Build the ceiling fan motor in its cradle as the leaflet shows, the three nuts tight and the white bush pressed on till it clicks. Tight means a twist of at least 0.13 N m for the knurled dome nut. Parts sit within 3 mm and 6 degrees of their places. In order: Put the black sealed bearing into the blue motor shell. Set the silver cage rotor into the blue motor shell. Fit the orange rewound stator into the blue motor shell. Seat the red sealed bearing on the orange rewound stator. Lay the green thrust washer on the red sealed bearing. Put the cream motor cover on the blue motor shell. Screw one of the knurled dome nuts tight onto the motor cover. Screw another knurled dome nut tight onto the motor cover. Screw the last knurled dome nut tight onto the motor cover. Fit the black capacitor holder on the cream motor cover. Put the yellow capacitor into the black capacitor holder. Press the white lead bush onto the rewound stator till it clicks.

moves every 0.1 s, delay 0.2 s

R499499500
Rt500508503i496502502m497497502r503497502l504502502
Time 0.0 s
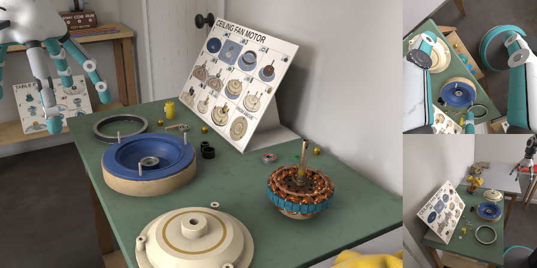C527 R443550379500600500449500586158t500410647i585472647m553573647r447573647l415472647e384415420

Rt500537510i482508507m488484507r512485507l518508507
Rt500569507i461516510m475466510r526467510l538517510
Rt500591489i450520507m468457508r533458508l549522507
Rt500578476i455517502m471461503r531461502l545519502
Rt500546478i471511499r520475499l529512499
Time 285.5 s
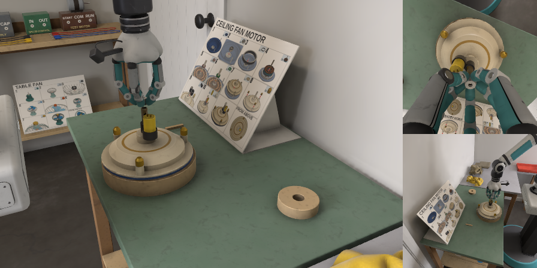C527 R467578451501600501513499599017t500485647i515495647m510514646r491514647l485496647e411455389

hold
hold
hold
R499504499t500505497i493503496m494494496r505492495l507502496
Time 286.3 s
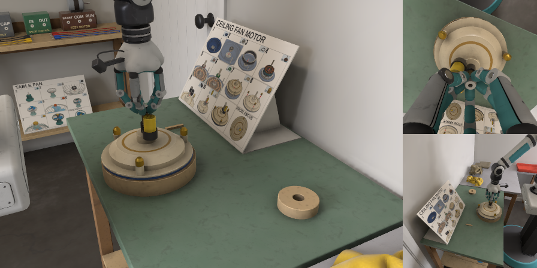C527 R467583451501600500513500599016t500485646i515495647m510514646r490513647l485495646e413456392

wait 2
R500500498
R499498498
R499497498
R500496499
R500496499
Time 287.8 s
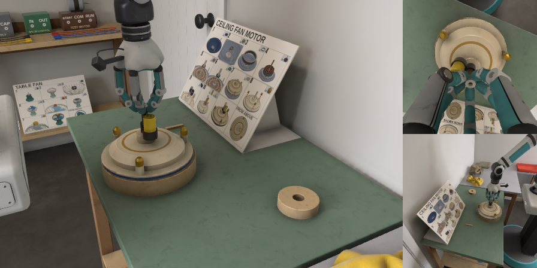C527 R467582451501600500513500599019t500484647i516495647m511515647r489515647l484495647e413456392

Rt500495500i505498500m503504500r497504500l495498500
Rt500491500i508497500m505506500r495506500l492498500
Rm504505500r496505500l493498500
Rm502503500
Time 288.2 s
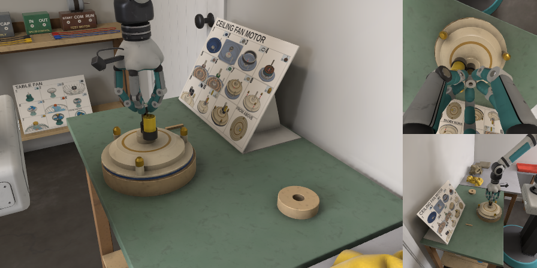C527 R467582450501600500513500599023t500482647i518494647m512516647r488516647l482494647e413456391

hold
hold
R500494499
R500486499
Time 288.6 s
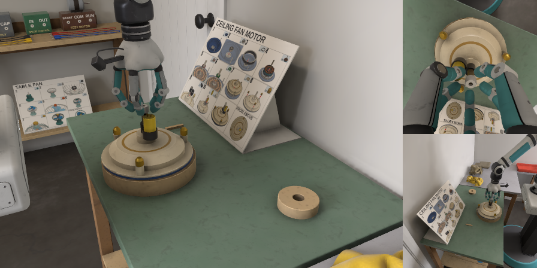C527 R467582450501600500513500599036t500474647i524492646m515521647r484521647l476492646e413456391

R500474498500500501500
R500461499
R500457499
R500462499
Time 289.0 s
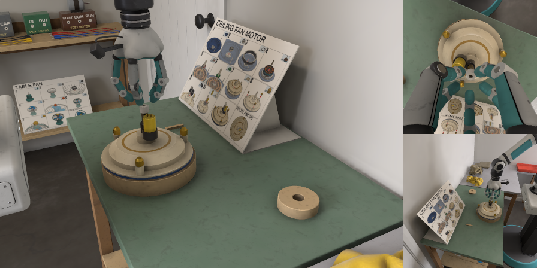C527 R467574450500600500513500599036t500474647i525492647m515521647r484521647l475492647e410455389

R501475499500500501500
R501489499
hold
hold
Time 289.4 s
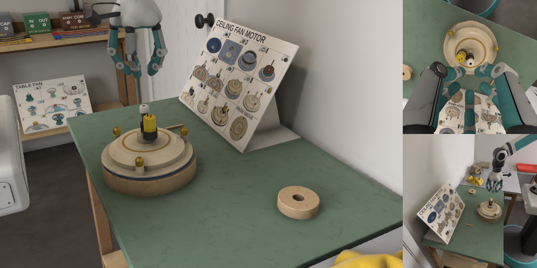C527 R467560451500600500513500599036t500474647i525492647m515521647r484521647l475492647e405455383

hold
hold
hold
hold
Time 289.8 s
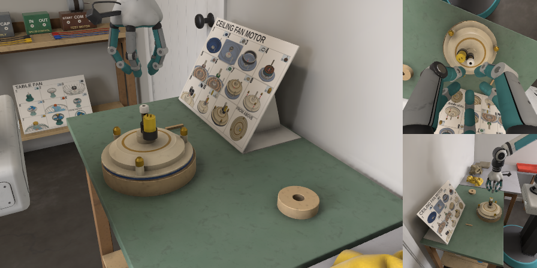C527 R468560451499600500513500599036t500474647i525492647m515521647r484521647l475492647e405455383

hold
hold
hold
hold
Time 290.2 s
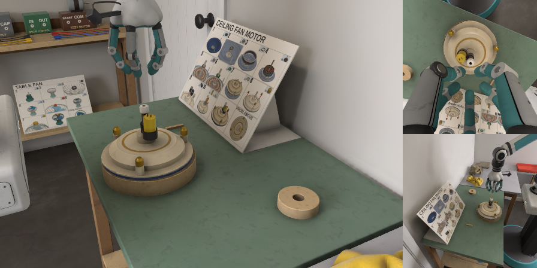C527 R468560451499600500513500599036t500474647i525492647m515521647r484521647l475492647e405455383

done
